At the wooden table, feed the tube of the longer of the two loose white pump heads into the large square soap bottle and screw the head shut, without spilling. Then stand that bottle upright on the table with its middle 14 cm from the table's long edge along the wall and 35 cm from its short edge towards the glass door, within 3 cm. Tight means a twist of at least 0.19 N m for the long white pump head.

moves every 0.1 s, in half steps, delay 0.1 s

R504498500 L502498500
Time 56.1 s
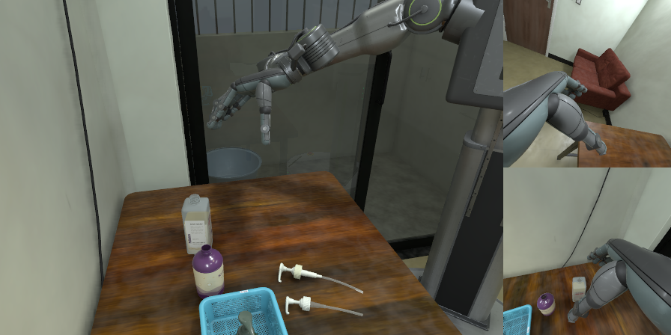C529 R491572429470587461410487542114t518487647i525624648m505625649r485625645l467623622e518560517 L647587274421552467458492590114t518513647i525376648m505376649r485375645l467377622e729613359

R502492500 L502492500
R502476500e498482496 L504478500e498482498
R502458502e498464498 L504462500e500464498
R504446502e500454498 L504448500e500450500
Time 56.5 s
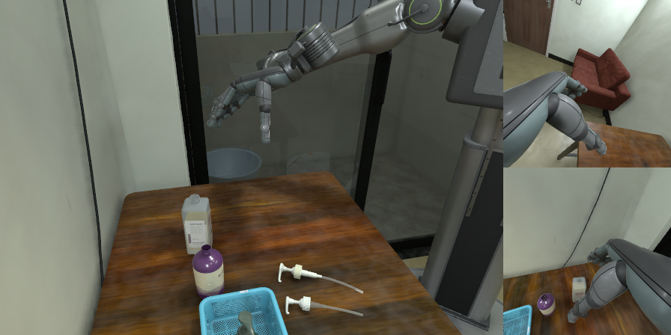C529 R491570429470587461410488542114t518487647i525624648m505625649r485625645l467623622e518559517 L647585274421552467458492590114t518513647i525376648m505376649r485375645l467377622e729612358

R504450502e504458497 L504450502e498448504
R504462500e504472497 L502464500e498462504
L502482500
hold
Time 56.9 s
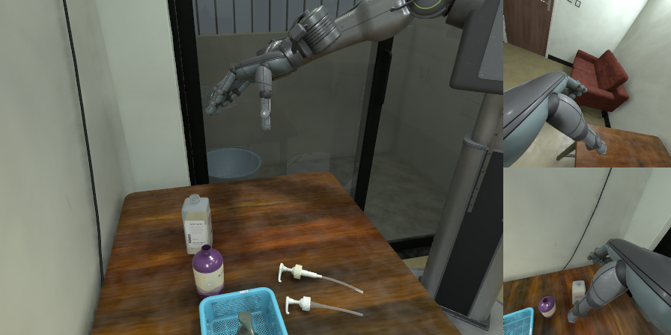C529 R491563429470587461410488542114t518487647i525624648m505625649r485625645l467623622e518551517 L647578274421552468458493590114t518513647i525376648m505376649r485375645l467377622e729603359

hold
hold
hold
Rm500499500
Ri498500500m500482499r500490501l500498501
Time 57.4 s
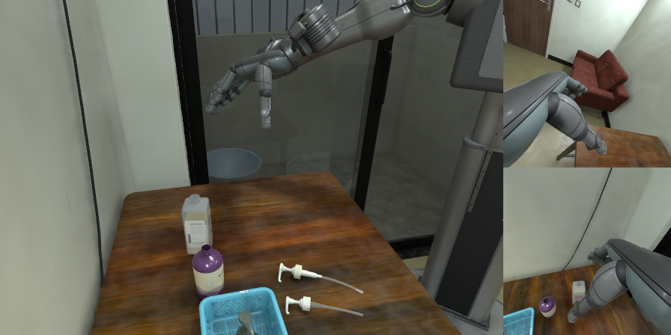C529 R491562429470587461410488542114t518487647i525624648m505625649r485625645l467623622e518551516 L647578274421552468458492590114t518513647i525376648m505376649r485375645l467377622e729603359

Ri495500500m500452485r500456495l502476508
Ri494500499m502436458r502427464l506440497
Ri495500499m503449444r503438440l509427465
Rm503476457r502469446l506452443
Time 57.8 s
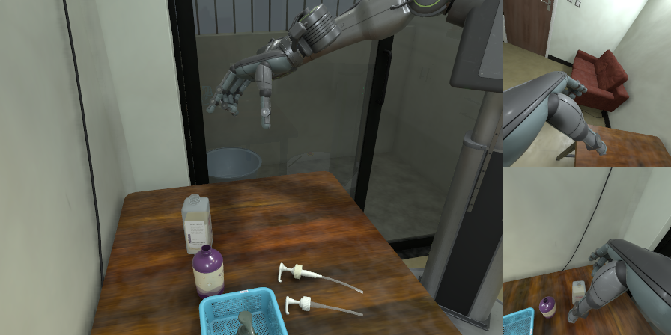C529 R491562429470587461410488542089t518487647i520623648m505565621r486562625l470578627e518551516 L647578274421552467458492590114t518513647i525376648m505376649r485375645l467377622e729603359

Rr501494472l503484456
Rm500499494l500501479
Rr501500497
Rr501500497l500501497
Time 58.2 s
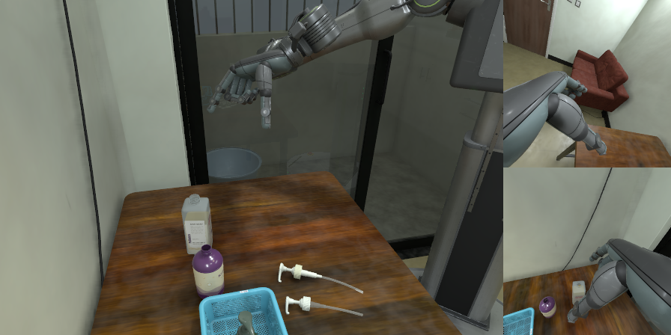C529 R491562429470587461410488542083t518487647i518624647m508552589r488547583l475546574e518551516 L647578274421552467458492590114t518513647i525376648m505376649r485375645l467377622e729603359

Rr500500497l500500498
hold
Rr500501498
hold
Rr500501499
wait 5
R497512494504492498500t500502501i500492502
R492530483508484499500t500505501i500488502
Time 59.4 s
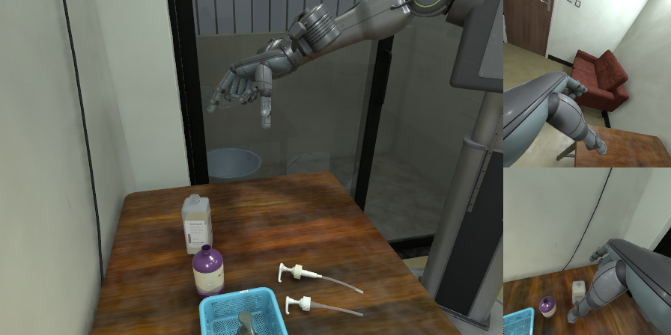C529 R491562429470587461410488542083t518487647i518624647m507552589r488548579l474546571e518551517 L647578274421552467458492590114t518513647i525376648m505376649r485375645l467377622e729603359

R489550471514474498500t500508501i500487501
R494560463520466498500t500510501i500489500
R504564462522460499500t500510500i500490500
R514566463522458501500i500489500
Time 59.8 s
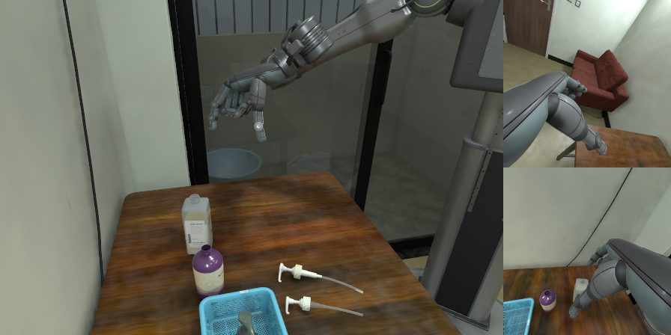C529 R489572423478592466404486523063t518498649i518606649m507552589r488548579l474546571e522560515 L647578274421552467458492590114t518513647i525376648m505376649r485375645l467377622e729603359

R524564467522456503500i500489500
R532562468522456505500t500501498i500489500
R538560470522456505500t500505500i500495500
R540562470522456505500t500509500i500495500
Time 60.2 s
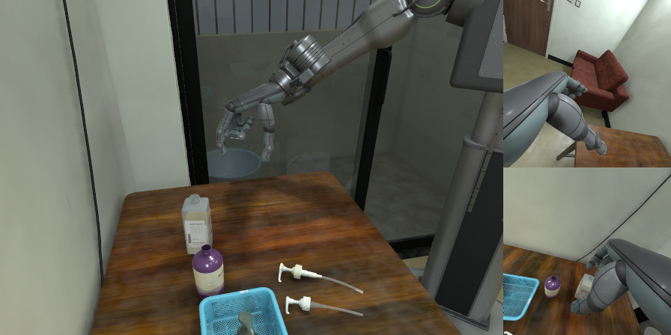C529 R493582419484595473401483500053t518502648i518594649m507552589r488548579l474546571e528569513 L647578274421552468458492590114t518513647i525376648m505376649r485375645l467377622e729603359

R542562473521456507500t500511500
R544562473521456507500t500511500
R545562473521456507500t500511500
R547562473521458507500t500507500i500492499m500500499r500500499l500500499
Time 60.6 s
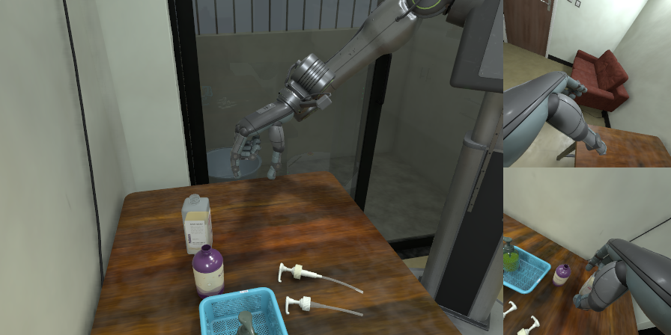C529 R499592414486597482405482473039t518515648i518591649m507552589r488548579l474546571e538581510 L647578274421552468458492590114t518513647i525376648m505376649r485375645l467377622e729603359

R549562474521458509500t499500500i499500500r500500499l501500500
R549562474521458509500t500501500i500501500r499500500
R551564476521456509500t500502500r500500501
R551564476521456509500
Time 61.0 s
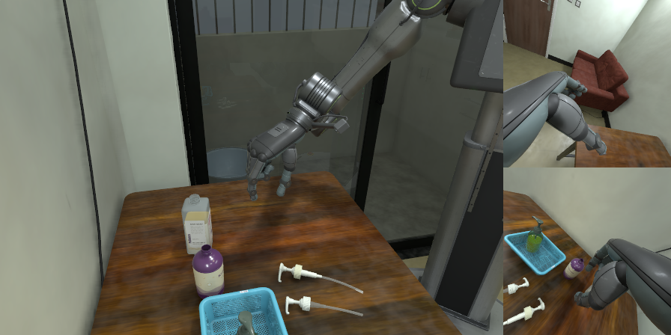C529 R507603410486599491416483449034t518519648i518590649m507552588r488548578l475546571e550592505 L647578274421552467458492590114t518513647i525376648m505376649r485375645l467377622e729603359

R553566476521456509500m500500501
R553566476519456510500
R555566476519456510500
R555566478519458510500
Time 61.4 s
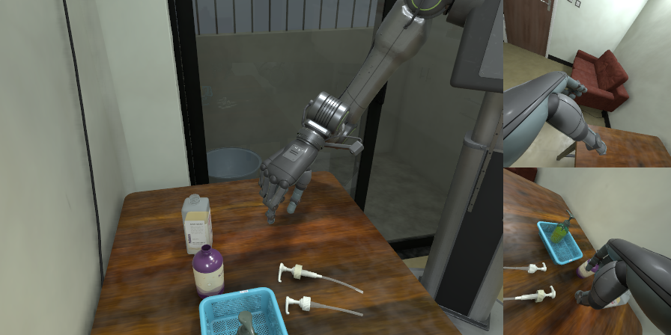C529 R515615407481598499432487428032t518521648i518590649m507552589r488548579l475546571e564600501 L647578274421552468458492590114t518513647i525376648m505376649r485375645l467377622e729603359

R557566479521458511500
R557568479521458513500
R559566479519456512500
R559566481519458512500
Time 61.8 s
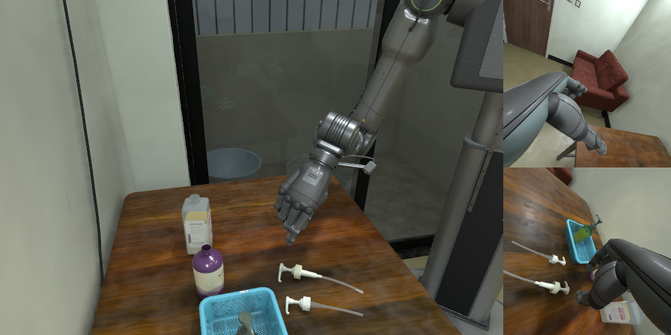C529 R524626403474596506453493412032t518521648i518590649m507552589r488548579l475546571e579607495 L647578274421552467458492590114t518513647i525376648m505376649r485375645l467377622e729603359

R552556484515462510500
R544546487513470508500
R527528491507480505500
hold
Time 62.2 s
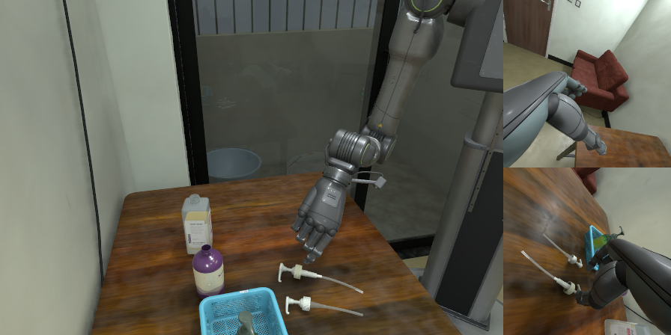C529 R532635400467594509472499404032t518521648i518590649m507552589r488548579l475546571e593610491 L647578274421552468458492590114t518513647i525376648m505376649r485375645l467377622e729603359

hold
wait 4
R502498502
R502498504
hold
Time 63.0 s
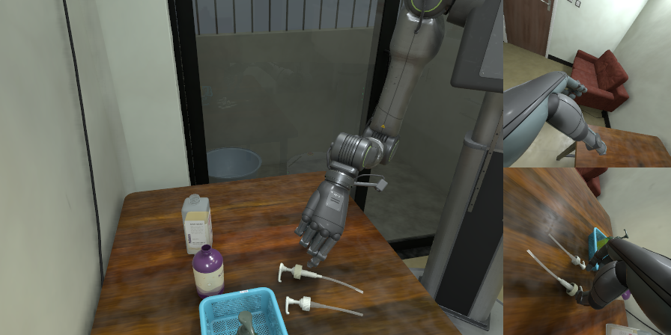C529 R533636400466594508475500403032t518521648i518590649m507552589r488548579l475546571e595611490 L647578274421552468458492590114t518513647i525376648m505376649r485375645l467377622e729603359

hold
hold
R491506505499500492500
R483518508496500483500
R470534513493500473500
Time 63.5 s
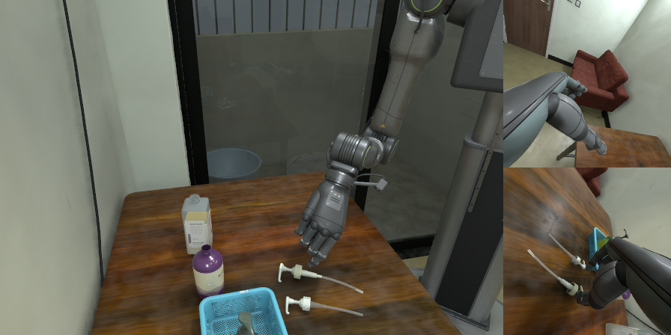C529 R533636400467594508475500403032t518521648i518590649m507552589r488548579l475546571e595611491 L647578274421552468458492590114t518513647i525376648m505376649r485375645l467377622e729603359

R464546516490500465500
R460552517491500461500
R464554518489502460500
R472552513490502467500
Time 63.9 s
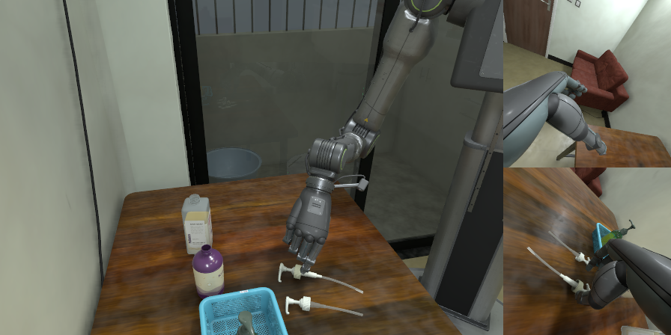C529 R528643402484599505475501403032t518521648i518590649m507552589r488548579l475546571e580607498 L647578274421552468458492590114t518513647i525376648m505376649r485375645l467377622e729603359

R485546510491502475500
R493536505494502483500
R498526504495500487500
hold
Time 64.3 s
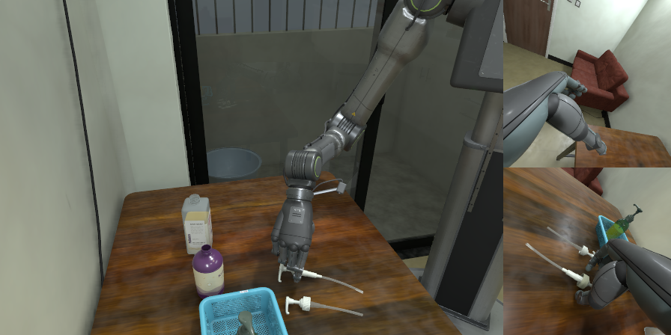C529 R526652403501600500474500403032t518521648i518590649m507552589r488548579l475546571e571603502 L647578274421552468458492590114t518513647i525376648m505376649r485375645l467377622e729603359

hold
hold
hold
Rt500502500i500499500
Rt500505500i500495500
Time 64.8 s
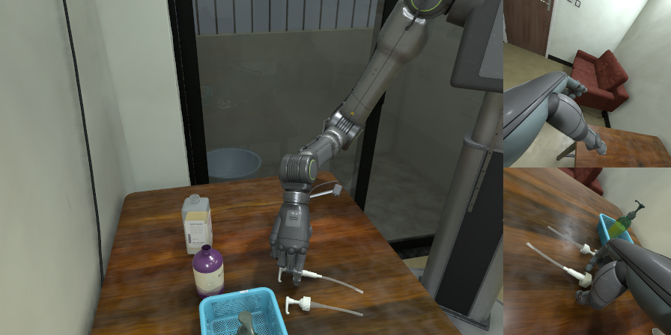C529 R525654403504600499475500403032t518521648i518590649m507552589r488548579l475546571e570603502 L647578274421552468458492590114t518513647i525376648m505376649r485375645l467377622e729603359

Rt500508500i500492500
Rt500510500i500490500
Rt500511500i500489500
Rt500502500i500497500m500500499r500500499
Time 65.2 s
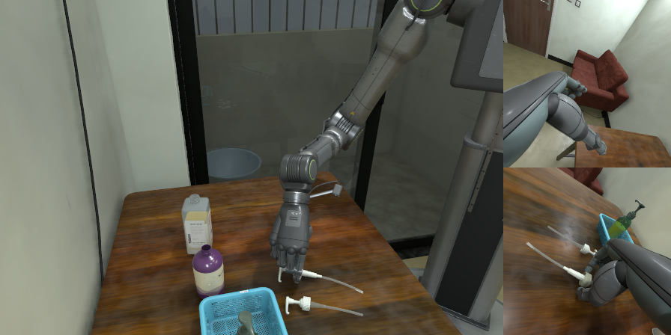C529 R525654403504600499475500403019t518530648i518581649m507552589r488548579l475546571e570603502 L647578274421552468458492590114t518513647i525376648m505376649r485375645l467377622e729603359

Rt501509498i501491498m500500497r500500497l500500498
Rt501517494i502483494m500500496r500500496l500500497
Rt502523493i503478493m500500496l501500497
Rm500500496r500500496l501501497
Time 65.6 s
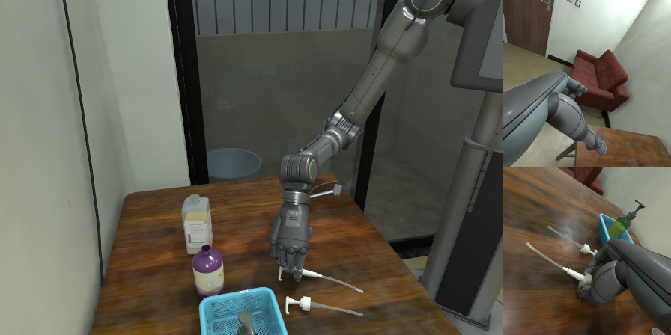C529 R525654403504600499475500403013t518534647i518577648m508552585r488548576l475546568e570603502 L647578274421552468458492590114t518513647i525376648m505376649r485375645l467377622e729603359

Rt502522493i503479493m500500496l501501497
Rt502523493m500500496r500500497l500500497
Rm500500496r500500497l500500497
Rm500500496r500501497
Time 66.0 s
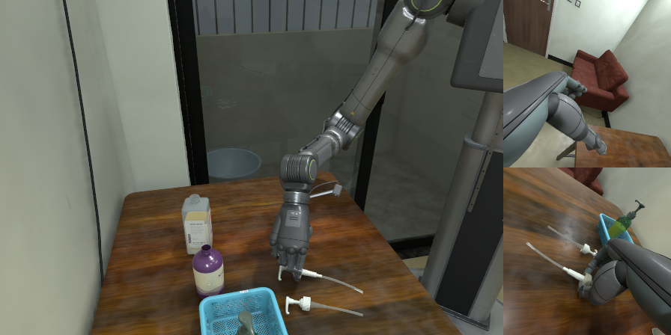C529 R526654403504600499474500403013t518534647i518577648m508552581r489547572l475547565e570603502 L647578274421552468458492590114t518513647i525376648m505376649r485375645l467377622e729603359

Rm500500496r500501497l500501497
R502486500
R502462500m500501498r499501498l500501498
R488434503501500506500
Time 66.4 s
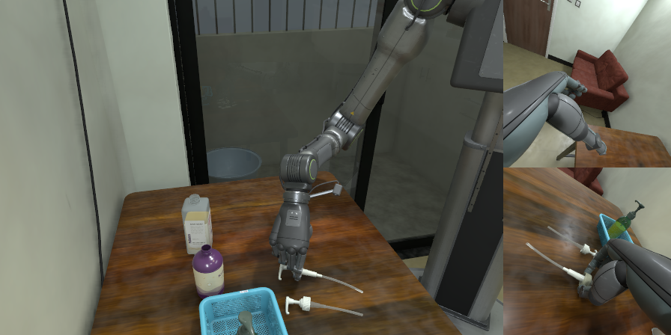C529 R526653403504600499474500403013t518534647i518577648m508552576r489548569l475548562e570603502 L647578274421552468458492590114t518513647i525376648m505376649r485375645l467377622e729603359

R467414508502502518500
R446410514503502529500m500501499r500502499l500501499
R429418520501502538500
R423426523503500545500
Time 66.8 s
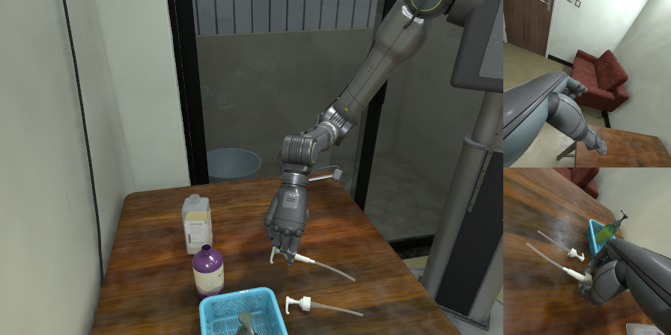C529 R519640405493600500474498404014t518534647i518577648m508554575r488550568l474549561e565600505 L647578274421552468458492590114t518513647i525376648m505376649r485375645l467377622e729603359

R422432525502500549500
R426432525504500549500
R433432524504500551500
R439432525506500551500
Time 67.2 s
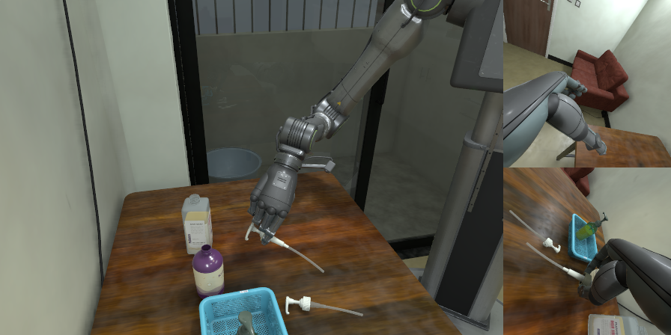C529 R505628409467594502475493403014t518534647i518577648m508554575r488551567l474549560e559595509 L647578274421552468458492590114t518513647i525376648m505376649r485375645l467377622e729603359

R445430524506500551500
R451428524506500549500
R455426525506500549500
R458422527508500549500
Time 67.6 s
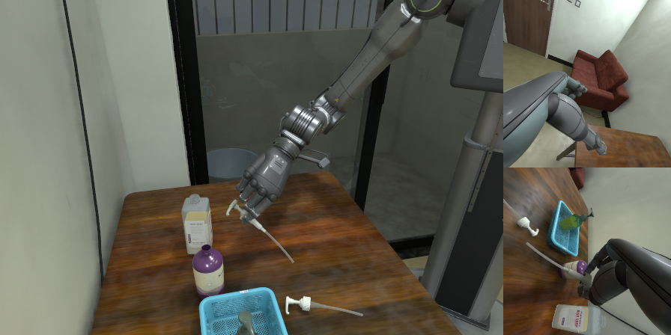C529 R494616413443582504477489403014t518534647i518577648m508554575r488551567l474549560e557593513 L647578274421552468458492590114t518513647i525376648m505376649r485375645l467377622e729603359

R460418528508502551500
R463412526508502551500
R465408526508502551500
R465402524508502549500
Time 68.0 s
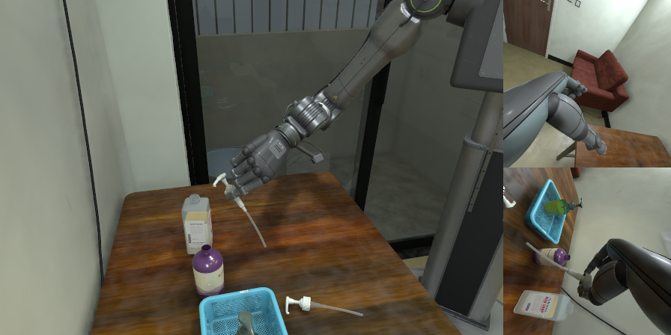C529 R486602417422562508480487403014t518534647i518577648m508554575r488551567l474549560e557591516 L647578274421552468458492590114t518513647i525376648m505376649r485375645l467377622e729603359

R463398524508502549500
R461398524510504550500
R457398525510506550500
R450412532515508546500
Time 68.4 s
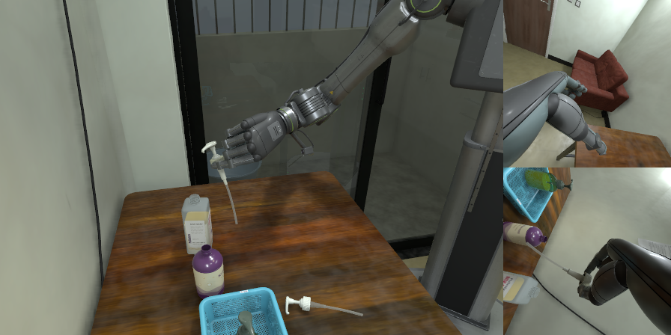C529 R479585421408538511483487402014t518534647i518577648m508554575r488551567l474549560e554588519 L647578274421552468458492590114t518513647i525376648m505376649r485375645l467377622e729603359

R442436547523512543500
R439464557526514535500
R445486560527514525500
R460496548520510517500
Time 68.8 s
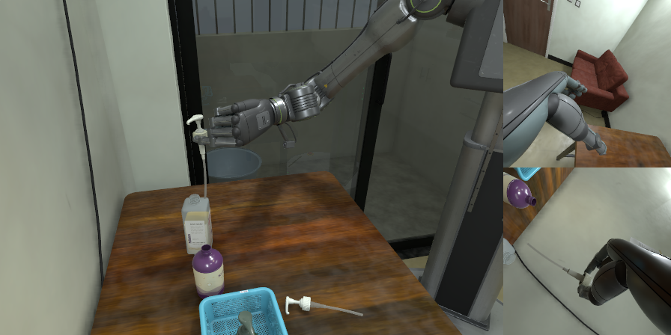C529 R469574429403515520479494402014t518534647i518577648m508554575r488551567l474549560e548582523 L647578274421552468458492590114t518513647i525376648m505376649r485375645l467377622e729603359

hold
hold
R500498504502502502500
hold
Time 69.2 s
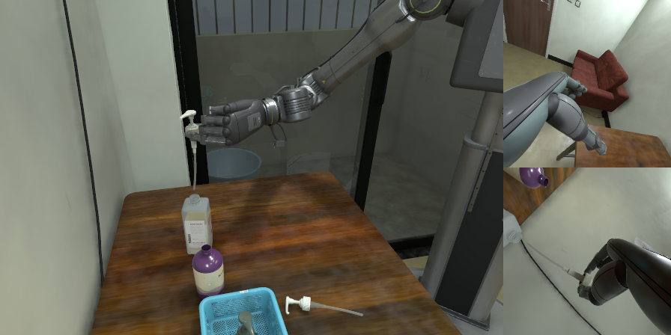C529 R465574434403509524476500403014t518534647i518577648m508554575r488551567l474549560e547579526 L647578274421552467458493590114t518513647i525376648m505376649r485375645l467377622e729603359

hold
R504506500
R504516500502500500500
R504528500
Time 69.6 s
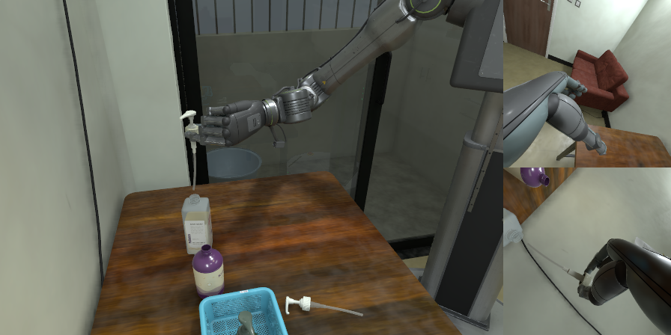C529 R465574434403508524476500403014t518534647i518577648m508554575r488551567l474549560e547579526 L647578274421552468458492590114t518513647i525376648m505376649r485375645l467377622e729603359

R502534500
R500540500
R498542498
R497550494
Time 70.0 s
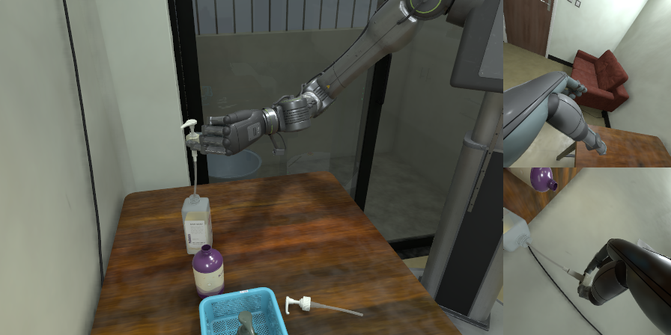C529 R465580433403508525475501403014t518534647i518577648m508554575r488551567l474549560e551583524 L647578274421552468458492590114t518513647i525376648m505376649r485375645l467377622e729603359

R495556491
R493564489
R493568489
R495570491
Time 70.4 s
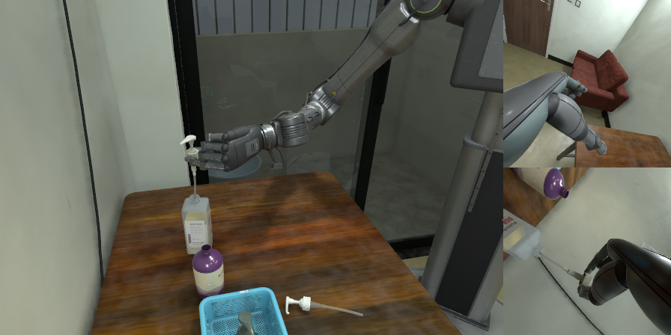C529 R464590432403508525475501403014t518534647i518577648m508554575r488551567l474549560e557589521 L647578274421552468458492590114t518513647i525376648m505376649r485375645l467377622e729603359

R497570494
R498568496
R500564498
R502556500
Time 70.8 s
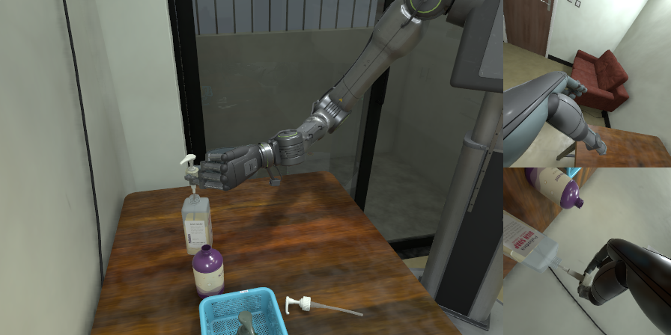C529 R462603431403508525475501403014t518534647i518577648m508554575r488551567l474549560e564595516 L647578274421552468458492590114t518513647i525376648m505376649r485375645l467377622e729603359

R502548500
R502540500
R502530500
R502518500
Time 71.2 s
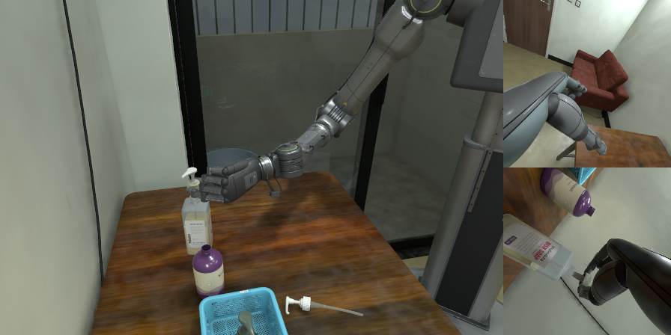C529 R462611431403508525475501403014t518534647i518577648m508554575r488551567l474549560e567597514 L647578274421552468458492590114t518513647i525376648m505376649r485375645l467377622e729603359

hold
hold
hold
R500510500498498498500
R500522500
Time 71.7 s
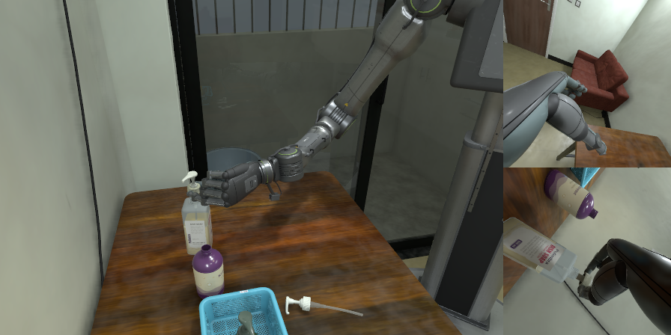C529 R463612431403508524476501403014t518534647i518577648m508554575r488551567l474549560e567598513 L647578274421552468458492590114t518513647i525376648m505376649r485375645l467377622e729603359

R500528500
R500524500
R502516500
R506510501
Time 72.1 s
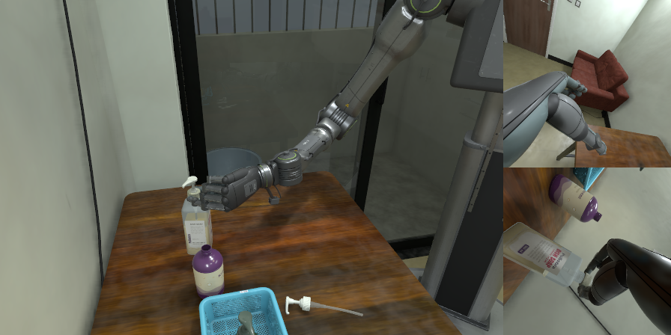C529 R462616430403509524476501403014t518534647i518577648m508554575r488551567l474549560e568598512 L647578274421552468458492590114t518513647i525376648m505376649r485375645l467377622e729603359

R508504503
R510502503
hold
R506500501
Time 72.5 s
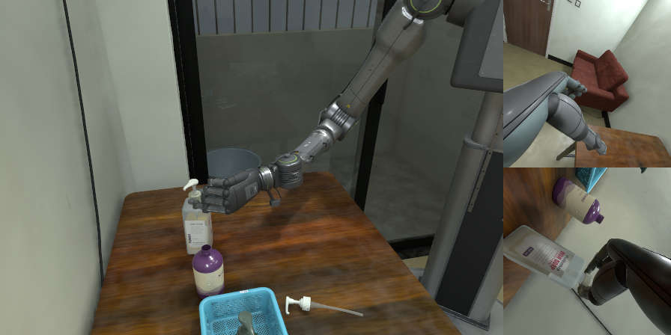C529 R463618431403509524476501403014t518534647i518577648m508554575r488551567l474549560e569599512 L647578274421552468458492590114t518513647i525376648m505376649r485375645l467377622e729603359

R502502500
R498502500
R496504500
R498506500
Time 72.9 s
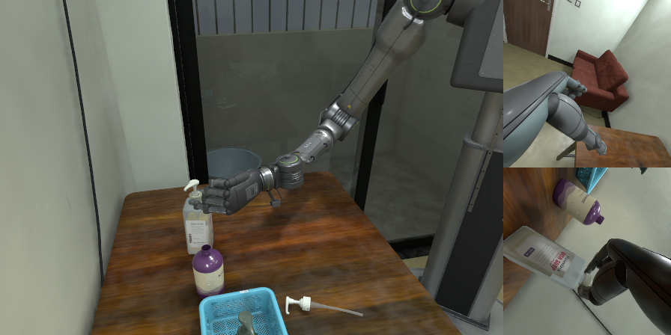C529 R463618430403509524476501403014t518534647i518577648m508554575r488551567l474549560e569599512 L647578274421552468458492590114t518513647i525376648m505376649r485375645l467377622e729603359

R500508500
R502508502
R500508502
hold
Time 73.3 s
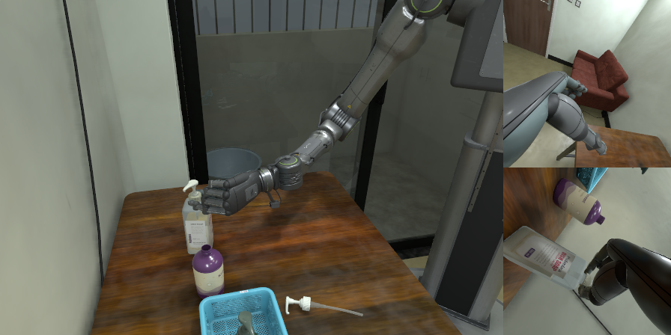C529 R463619430403509523476500403014t516534647i518577648m508554575r488551567l474549560e569599511 L647578274421552468458492590114t518513647i525376648m505376649r485375645l467377622e729603359

hold
hold
hold
Rt502514497i502487497
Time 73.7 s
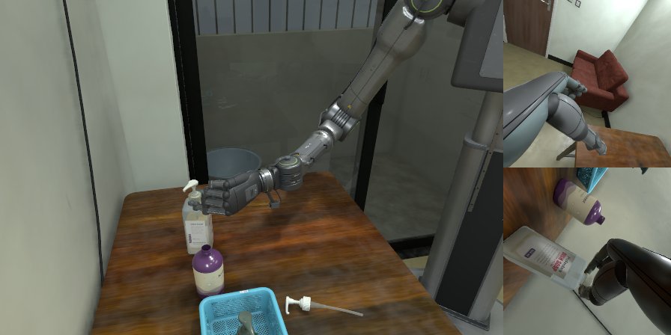C529 R463619430403509523476500403014t516534647i518577648m508554575r488551567l474549560e569599511 L648578274421552468458492590114t518513647i525376648m505376649r485375645l467377622e729603359

R502504502t500502500i500498500
Rt500499500i500501500
hold
Rt502500500i500501500
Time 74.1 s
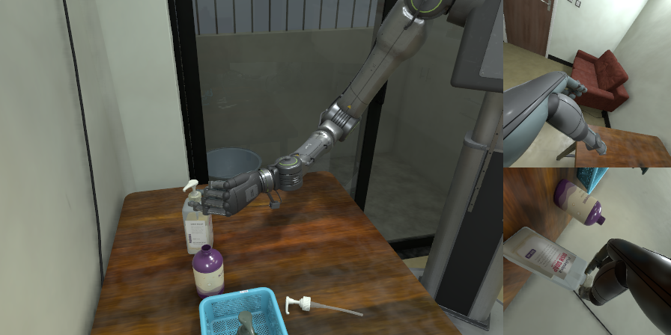C529 R463619430403509524476500403017t514532648i518578649m508554575r488551567l474549560e569599511 L647578274421552468458492590114t518513647i525376648m505376649r485375645l467377622e729603359

R504496502i500501500
R523494497t502497500i500504500
R543490491500500498500t502492500i500508500m500501504r500498504l501498503
R568478484497500492500t502489500i500512500m500499507r500499505l501498506
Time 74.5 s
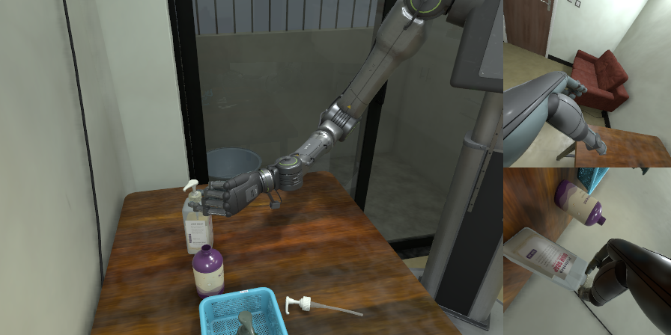C529 R463619430403509524476501403019t516530648i518580649m508554575r488551567l474549560e570599512 L647578274421552468458492590114t518513647i525376648m505376649r485375645l467377622e729603359

R583464482496500481500t501489500i500512500m500499507r500499504l500499505
R585452482493500471500m500500507r500497504l500499503
R577448483492500465500m500499506r500497504l500500502
R562454485492500467500m500499505r500498504
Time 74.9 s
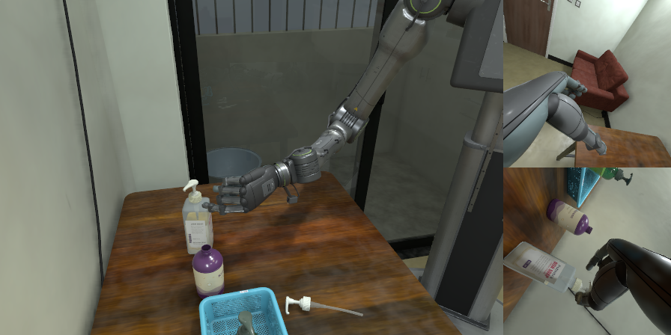C529 R475615427404518524476501403037t517518648i518594649m508553582r488548573l474547566e577601512 L647578274421552467458492590114t518513647i525376648m505376649r485375645l467377622e729603359

R548462488493500471500m499499503l501500502
R531476492494500481500r500501502l500500502
R517486496497500490500m500500501l500500502
Rr500501501l500500502
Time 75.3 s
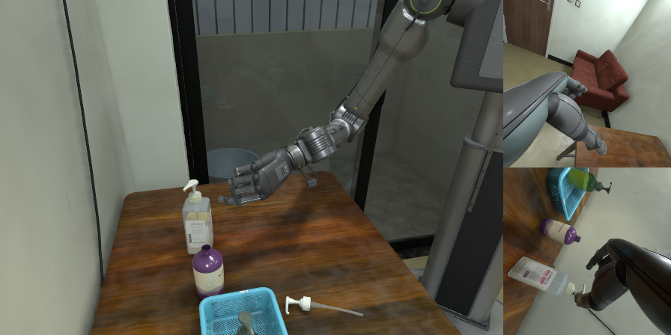C529 R484609425409535522476501403039t517517648i518594649m507552588r488547577l474547568e576601513 L647578274421552468458492590114t518513647i525376648m505376649r485375645l467377622e729603359

Rr500501501
hold
Rl501499501
Ri500501501m500500501
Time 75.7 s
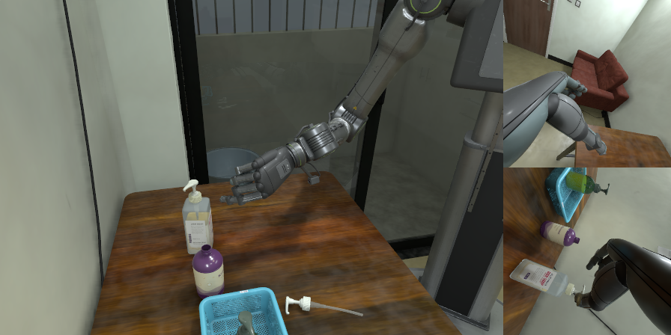C529 R485609425410536522476501403039t517517648i518594649m508552588r488548578l474547570e575601513 L647578274421552468458492590114t518513647i525376648m505376649r485375645l467377622e729603359

Rt500494501i501508502m499500512r500499505l501499501
Rt500484502i504518502m498509535r499501527l501497513
Rt501476500i506521500m497541554r496527557l499508542
Rt501478498i506518498m498568546r495558560l494545556
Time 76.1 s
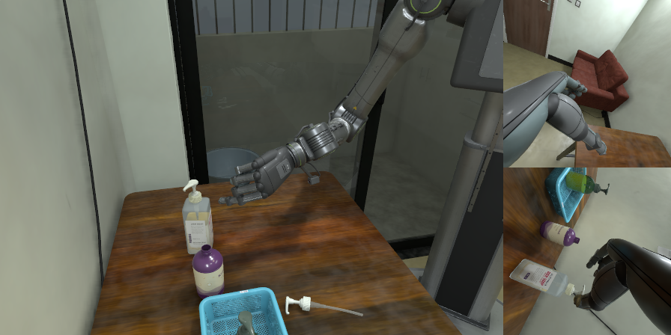C529 R485609425410536522476501403050t517510649i519604651m507552603r489546587l475545574e575601513 L647578274421552468458492590114t518513647i525376648m505376649r485375645l467377622e729603359

Rt500486497i504512497m499561524r497572537l490576537
Rm500531505r500552510l492566510
Rm500512499l498536492
Rt500499500m500505500r501509498l500511495
